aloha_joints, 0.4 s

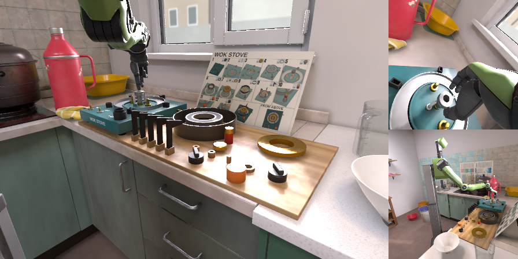R joints 36 -4 58 -56 -7, 681 -102 945, 2 -1 -100, 99 13 2, 42, tips 15 18 124, 23 75 125, 6 75 125, -10 40 65. Torso joints 867. Base. Camera -251 -325 1097, 94 0 -35, -1 -100 -2
[0.620, -0.076, 1.010, -0.969, -0.115, 0.43, 0.015, 0.018, 0.124, 0.023, 0.075, 0.125, 0.006, 0.075, 0.125, -0.010, 0.040, 0.065, 0.867, 0.000, 0.000, 0.000]

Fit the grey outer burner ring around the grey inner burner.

[0.384, 0.004, 1.416, -1.073, -0.074, 0.43, 0.015, 0.019, 0.124, 0.023, 0.075, 0.125, 0.006, 0.075, 0.125, -0.010, 0.040, 0.066, 0.867, 0.000, 0.000, 0.000]
